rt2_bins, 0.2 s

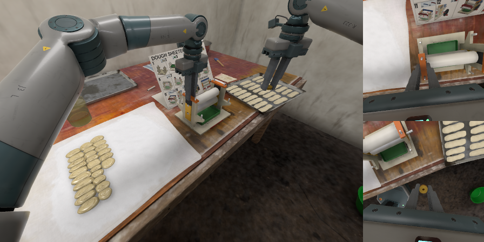R 646 -342 240, 0 0 -100, 17 -99 0, 25. L 687 -42 169, 0 0 -100, 65 -76 0, 19. Base. Head 0 42. Camera 140 -2 516, 74 0 -67, 0 -100 0

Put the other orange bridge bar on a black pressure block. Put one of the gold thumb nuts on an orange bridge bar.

0 128 128 128 128 128 128 255 128 128 128 128 128 128 187 128 128 128 128 128
